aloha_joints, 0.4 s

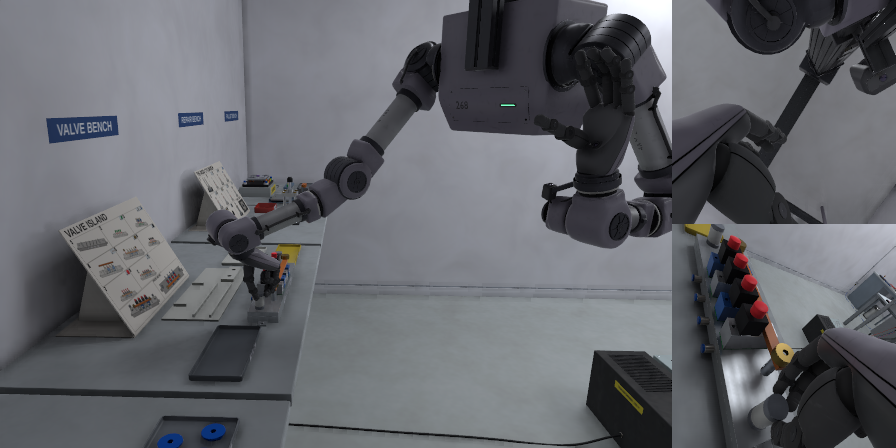R joints 35 5 38 -4 -109 165, 444 -373 72, 0 1 -100, -98 -18 0, 17, tips 9 29 123, 22 67 125, 5 56 121, -12 43 56, -28 40 51. L joints -40 11 137 7 69 5, 244 278 573, 76 -17 62, 61 -13 -78, 96, tips 15 12 123, 26 -105 124, 5 -106 125, -16 -106 122, -40 -102 103. Torso joints 668. Base. Camera 916 700 545, -53 -81 -24, -84 55 1
[-0.700, 0.199, 2.399, 0.128, 1.202, 0.080, 1.00, 0.015, 0.012, 0.123, 0.026, -0.105, 0.124, 0.005, -0.106, 0.125, -0.016, -0.106, 0.122, -0.040, -0.102, 0.103, 0.607, 0.095, 0.667, -0.077, -1.906, 2.874, 0.18, 0.009, 0.029, 0.123, 0.022, 0.067, 0.125, 0.005, 0.056, 0.121, -0.012, 0.043, 0.056, -0.028, 0.040, 0.051, 0.668, 0.000, 0.000, 0.000]

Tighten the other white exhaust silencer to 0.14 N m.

[-0.700, 0.198, 2.399, 0.128, 1.201, 0.080, 1.00, 0.015, 0.012, 0.123, 0.026, -0.105, 0.124, 0.005, -0.106, 0.125, -0.016, -0.106, 0.122, -0.040, -0.102, 0.103, 0.606, 0.098, 0.670, -0.079, -1.903, 2.868, 0.36, 0.016, 0.022, 0.125, 0.023, 0.071, 0.125, 0.005, 0.071, 0.125, -0.012, 0.040, 0.064, -0.027, 0.038, 0.059, 0.668, 0.000, 0.000, 0.000]
